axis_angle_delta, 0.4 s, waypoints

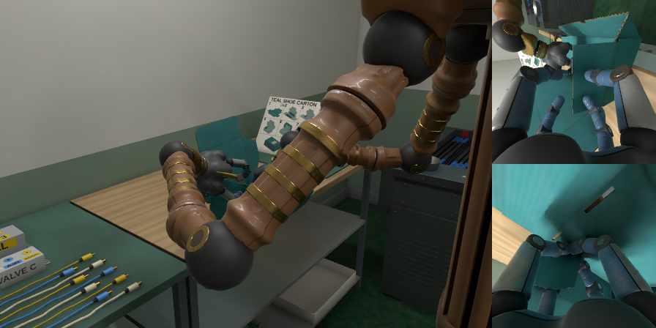R 667 -125 17, 46 10 -88, -8 99 7, 4, tips 0 -20 172, 11 -11 169, -1 4 174, -9 -5 178. L 606 72 184, 8 -84 -53, -74 31 -60, 65, tips 0 42 179, 42 0 179, 0 -43 179, -41 1 178. Base. Camera -146 939 642, 59 -73 -33, -78 -62 -1

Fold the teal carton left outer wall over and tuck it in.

right position: -0.1 0.4 -1.5; rotation: 0.98 0.01 0.21 1.2; gripper: 0.0; thumb: 0.0 0.9 -0.5; index: -1.1 1.1 -0.6; middle: 0.0 -2.4 -1.8; ring: 3.2 0.5 -2.5
left position: 0.1 -0.6 -0.3; rotation: 1.00 0.10 -0.01 3.3; thumb: 0.0 0.0 0.0; index: 0.0 0.0 0.0; middle: 0.0 0.0 0.0; ring: 0.0 -0.1 0.0
base: 0.0 0.0 0.0
